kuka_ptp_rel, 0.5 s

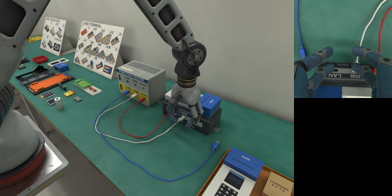R joints 29 37 107 1 35 -125, 746 -259 86, 0 1 -100, -9 100 1, 34, tips 19 -25 147, 18 25 147, -18 25 147, -18 -25 147. Torso joints 427. Base. Camera 300 -528 525, 59 59 -55, 68 -73 -6

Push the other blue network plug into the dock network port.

PTP_REL {A1 8.60, A2 6.22, A3 -10.07, A4 -0.63, A5 3.88, A6 -8.62}
GRIP(33.6)
